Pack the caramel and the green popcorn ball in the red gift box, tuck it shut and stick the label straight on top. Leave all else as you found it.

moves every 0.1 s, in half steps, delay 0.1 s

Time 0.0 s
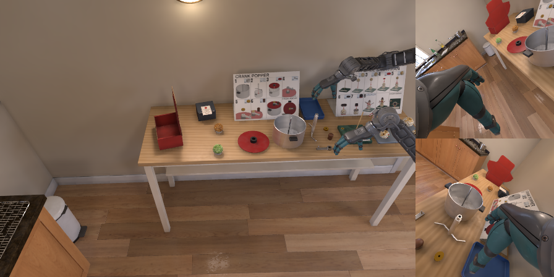C543 R656752595500600500400500500096t515488623i521606624m504606625r487607622e758724639 L646744482500600500600500500096t515512623i521394624m504394625r487393622e736744440

hold
R500496500 L500496500
R500488500e500488500 L500488500e500488500
R500474500e500474500 L500474500e502474499
R500462500e500462500 L500462500e500462500
R500454500e498458501 L500454500e498458501
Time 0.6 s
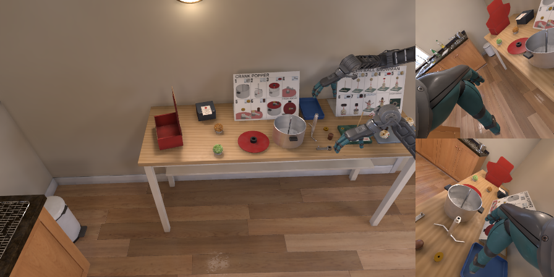C543 R656747595500600500400500500096t515488623i521606624m504606625r487607622e758719639 L647738482500600501600500501096t515512623i521394624m504394625r487393622e736740441

R500448500e496456501 L500448500e494456502
R500452500e498458501 L500452500e496458501
R500458500e500460500 L500458500e500458500
R500460500e500458500 L500460500e500458500
R500458500e500458500 L500460500e500458500
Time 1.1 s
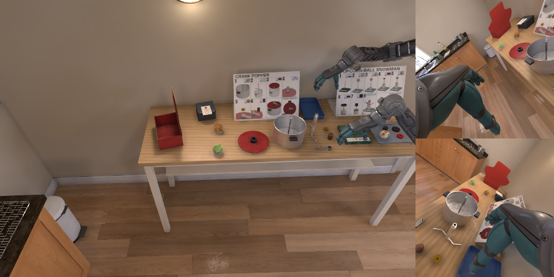C543 R656735595500600500400500500096t515488623i521606624m504606625r487607622e757707639 L647726482500600501600500501096t515512623i521394624m504394625r487393622e735728441

R500462500e500460500 L500462500e502460499
R500462500e500460500 L500462500e502460499
R500460500e500460500 L500460500e500460500
R500458500e500460500 L500460500e500460500
R500462500e500460500 L500462500e500460500
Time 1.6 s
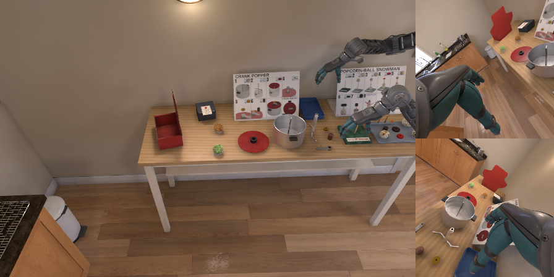C543 R656724595500600500400500500096t515488623i521606624m504606625r487607622e757696639 L646715482500600500600500501096t515512623i521394624m504394625r487393622e735717441

R500462500e500460500 L500462500e500460500
R500462500e500460500 L500460500e500460500
R500460500e500460500 L500458500e500460500
R500464500e502460499 L500464500e502460499
R500474500e504464499 L500474500e507464497
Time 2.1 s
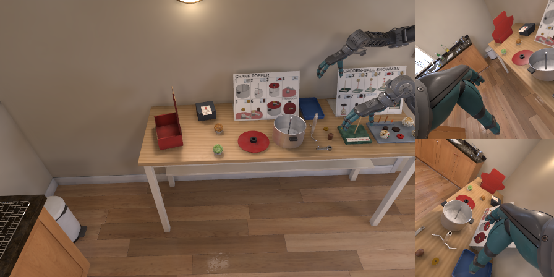C543 R656713595500600500400500500096t515488623i521606624m504606625r487607622e757686639 L646704482500600501600500501096t515512623i521394624m504394625r487393622e735706441

R500488500e504480499 L500488500e506480498
hold
hold
hold
hold
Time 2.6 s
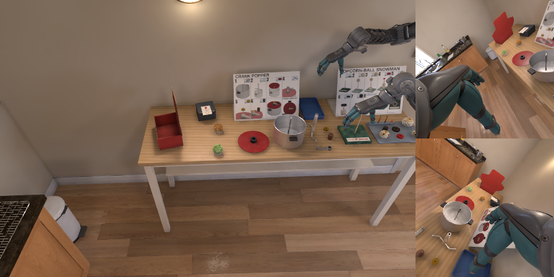C543 R656712595500600500400500500096t515488623i521606624m504606625r487607622e758683639 L646703482500600500600500501096t515512623i521394624m504394625r487393622e736704440

R509506479
R521516455
R533528431501500502500
R539536415
R544540405499500503500
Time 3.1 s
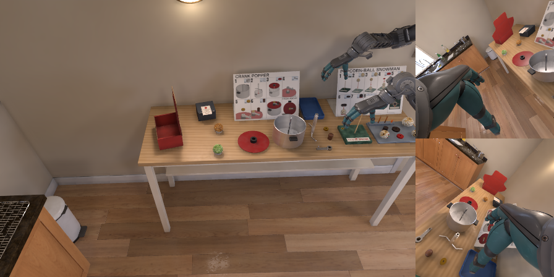C543 R662717581499600500400499500096t515488623i521606624m504606625r487607622e759689634 L646703482500600500600500501096t515512623i521394624m504394625r487393622e736704440

R545540402499500503500
R546540404501500502500
R540536411501500502500
R533528431
R524518452 L500500500
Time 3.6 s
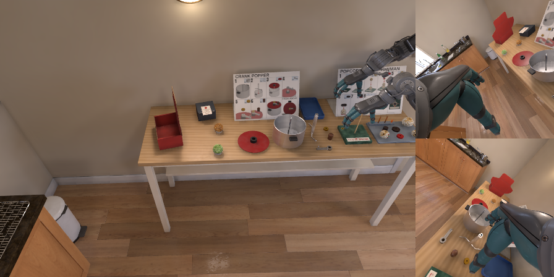C543 R672727558497600500400497500096t515488623i521606624m504606625r487607622e761699622 L646703482500600500600500501096t515512623i521394624m504394625r487393622e736704440

R512510476
hold
hold
hold
hold
B502500499
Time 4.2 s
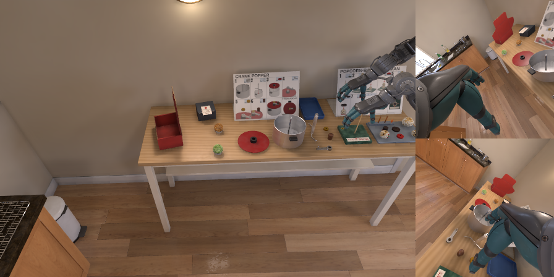C543 R674728554497600500400497500096t515488623i521606624m504606625r487607622e761701620 L646703482500600501600500501096t515512623i521394624m504394625r487393622e736704440

B505500498
B508500496
B511500494
B515500492
B519500491
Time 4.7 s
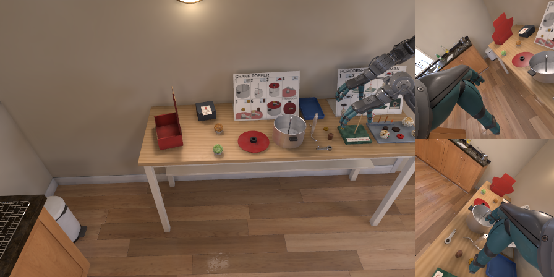C543 R671728556497600500400497501096t515488623i521606624m504606625r487607622e758701620 L642703484500600501600500499096t515512623i521394624m504394625r487393622e730704441

B522500489
B525501488
B528501486
B532501484
R498500501501500502500 B535502483
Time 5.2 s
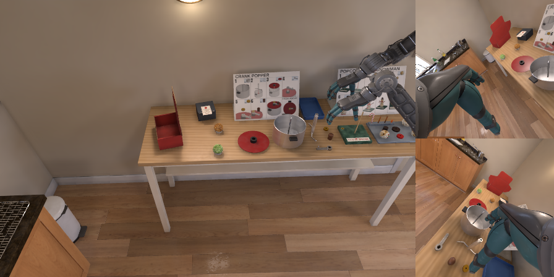C543 R659728561497600500400497506096t515488623i521606624m504606625r487607622e749700621 L628703490500600500600500495096t515512623i521394624m504394625r487393622e712704444

R499500498 B538503482
B541503480
B545504478
B548505477
B550506477
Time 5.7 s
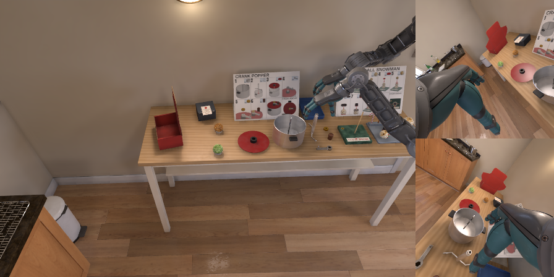C543 R641728569496600501401496513096t515488623i521606624m504606625r487607622e734700622 L604703500500600500599500487096t515512623i521394624m504394625r487393622e684704448

B553508475
B556509474
B558510473
B560513472
B562514471
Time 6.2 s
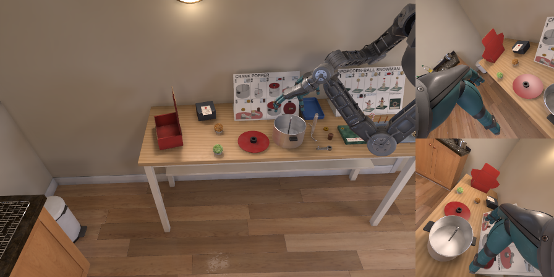C543 R617728579496600501403496523096t515488623i521606624m504606625r487607622e714700622 L573703514500600501597500478096t515512623i521394624m504394625r487393622e646704454

B565515470
B566518469
B567520468
B568522468
B569524468
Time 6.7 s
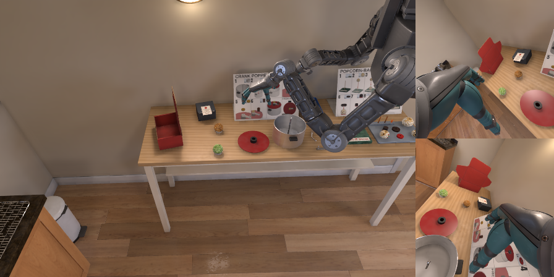C543 R588728590496600501406496534096t515488623i521606624m504606625r487607622e690700621 L537703530500600501594500466096t515512623i521394624m504394625r487393622e603704462

B570526467
B570528467
B570530466
B569532466
B569534466
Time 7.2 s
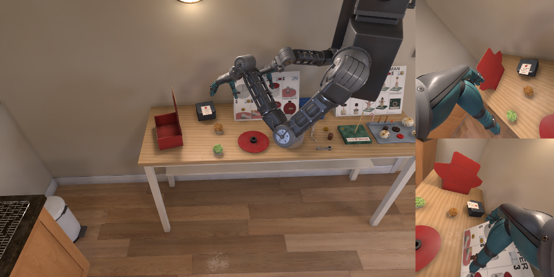C543 R557728600497600502411496545096t515488623i521606624m504606625r487607622e662700619 L500703548500600501589500455096t515512623i521394624m504394625r487393622e556704471

B568536467
B567538467
B565539467
B564540467
B562541467
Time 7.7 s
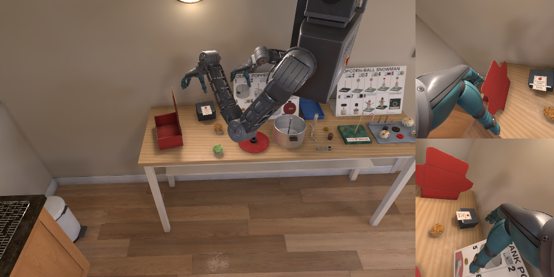C543 R527728609497600502417496556096t515488623i521606624m504606625r487607622e634700614 L464703565500600501583500444096t515512623i521394624m504394625r487393622e510704481

B560542467
B558542468
B555543469
B552543470
B550543470
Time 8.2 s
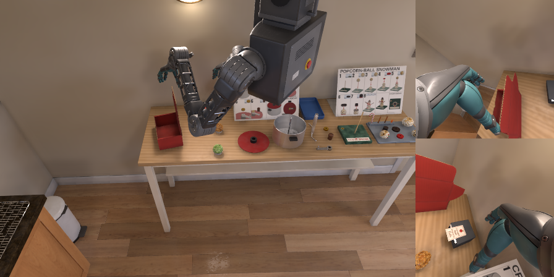C543 R500728617497600503425496566096t515488623i521606624m504606625r487607622e607700608 L432703580500600501576500435096t515512623i521394624m504394625r487393622e468704491

B548543471
B545542472
B542541473
B540540474
B537539475
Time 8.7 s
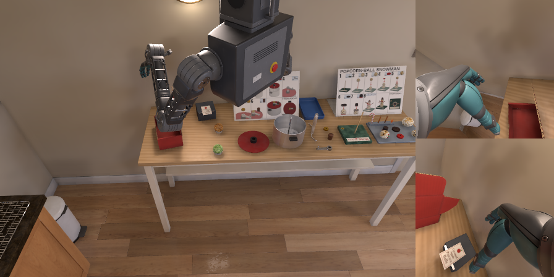C543 R478728622498600503432496573096t515488623i521606624m504606625r487607622e583701602 L406703593500600501568500427096t515512623i521394624m504394625r487393622e433704500

B534538477
B531536478
B529534479
B526531480
B523529482
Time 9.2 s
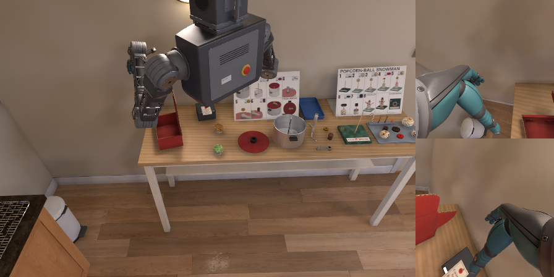C543 R461728626498600503438496579096t515488623i521606624m504606625r487607622e565701597 L387703603500600501562500421096t515512623i521394624m504394625r487393622e407704508

B521528483
B519526485
B517523487
B514520488
B512517489
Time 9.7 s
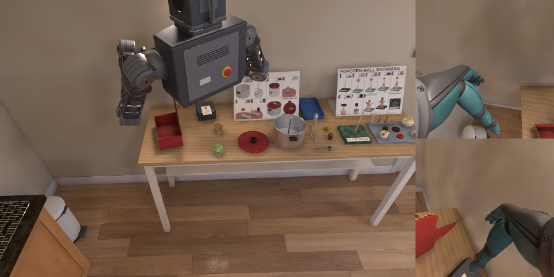C543 R450728628498600503443496582096t515488623i521606624m504606625r487607622e553701593 L375703609500600501557500418096t515512623i521394624m504394625r487393622e390704512

B510514491
B508512493
B506509495
B504506497
B502503498
